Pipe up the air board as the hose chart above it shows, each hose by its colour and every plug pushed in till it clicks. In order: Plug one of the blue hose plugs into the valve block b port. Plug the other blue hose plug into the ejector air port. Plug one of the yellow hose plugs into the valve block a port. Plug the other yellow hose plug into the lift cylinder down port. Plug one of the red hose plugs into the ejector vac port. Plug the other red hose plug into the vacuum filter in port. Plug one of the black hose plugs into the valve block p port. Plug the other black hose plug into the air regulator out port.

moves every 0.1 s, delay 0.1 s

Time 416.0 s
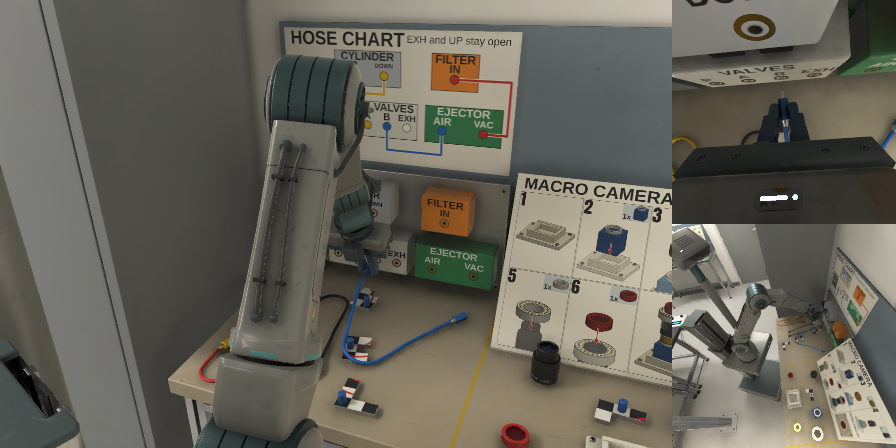C526 R515647497518589541592500460013e497540404

R502500505
R502500505
R502500506
R503499506
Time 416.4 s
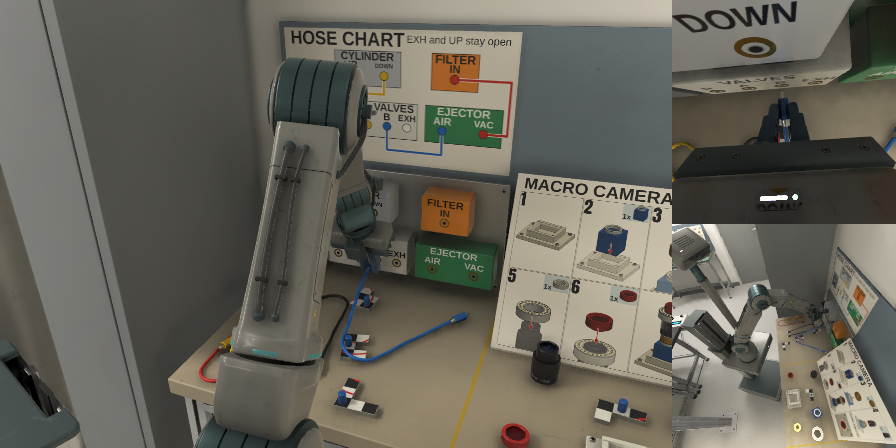C526 R516647500518589542592500460013e498541406

R503500505
R502500504
R503499505
R503499507
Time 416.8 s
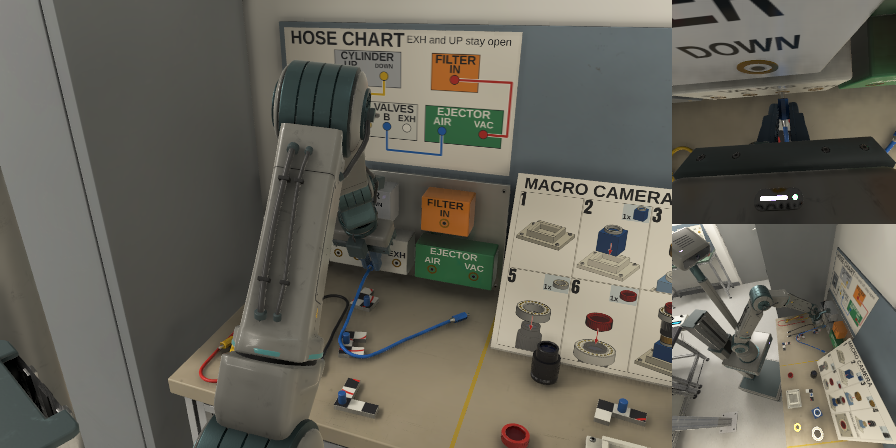C526 R517647501518589541592500460013e499542407

R504499508
R505500509
R505500510
R505500511
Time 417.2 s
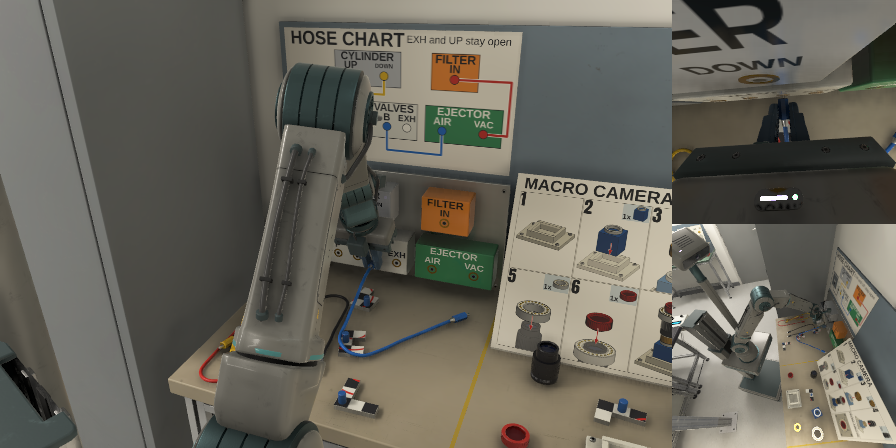C526 R518647503518590540592500460013e500543408

hold
hold
R502500504
R501500502502500499513
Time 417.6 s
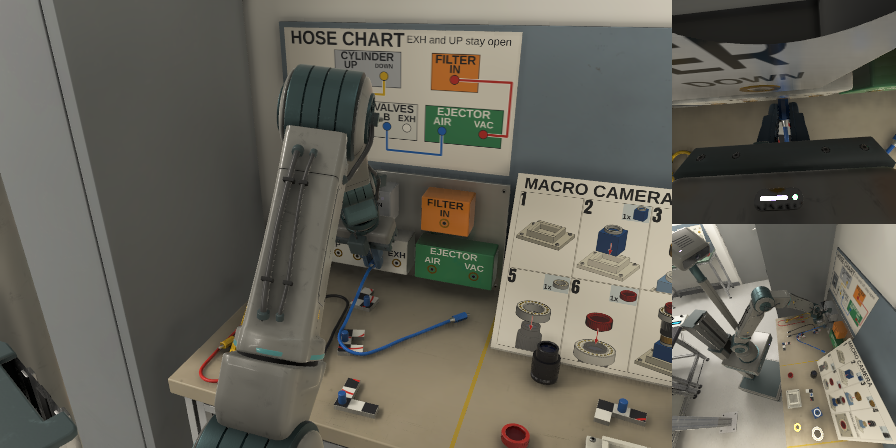C526 R518647503518590540592500460013e500543408

R501500501
hold
R500500499501500500500
R499498499
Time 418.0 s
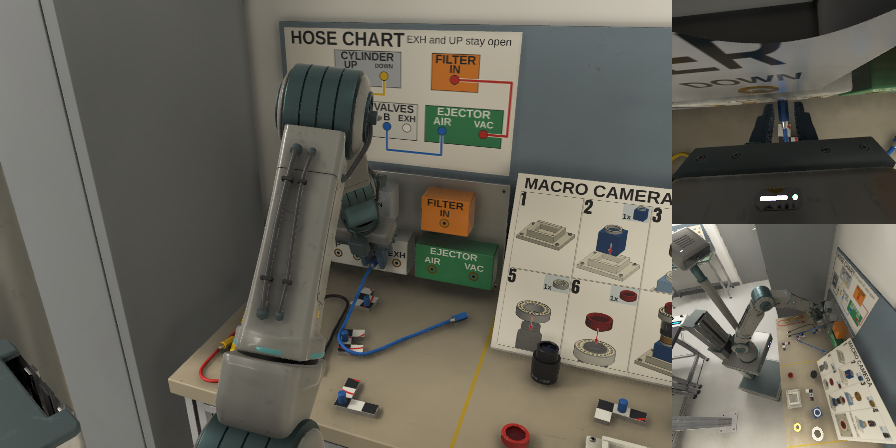C526 R518647503518589542591500460026e499543408

R498490496499500500500
R498481491
R503475483499504501500
R510476477500508501500
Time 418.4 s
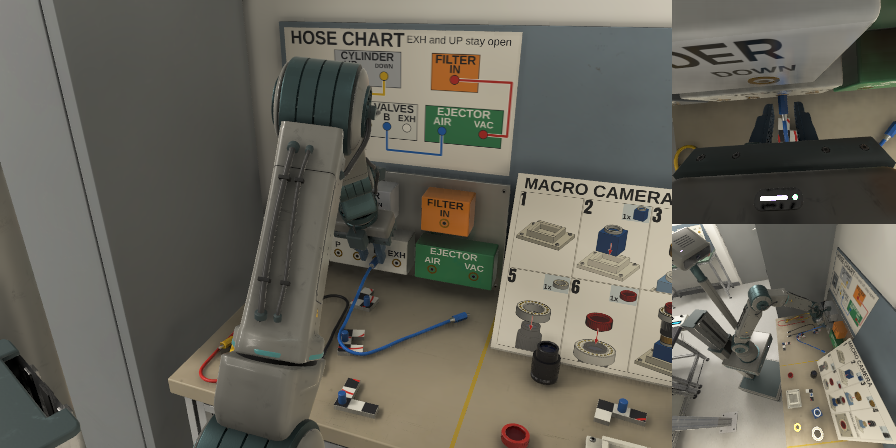C526 R518640499519590540591500457026e498539402

R520486474500513500500
R529498474500516500500
R533505474500518500500
R534505474500518500500
